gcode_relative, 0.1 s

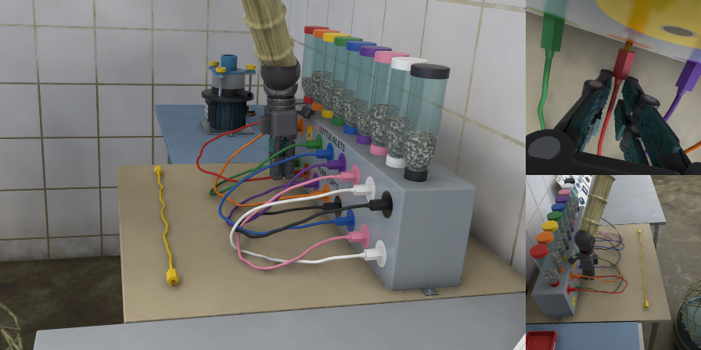R 840 -55 54, 8 -1 -100, -10 -100 0, 16. Base. Camera 327 -1335 503, 32 89 -32, 94 -32 5

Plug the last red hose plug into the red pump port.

G91 G1 X2.5 Y0.0 Z-0.5 A0.0 B0.0 C0.0 S11.9
